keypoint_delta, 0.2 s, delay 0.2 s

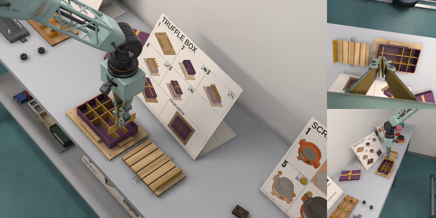R -23 1388 1104, 1 100 -1, -65 1 76, 1. Camera 1491, 6 77 64, 100 -8 0

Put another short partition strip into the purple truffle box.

R464510539493500504499499498
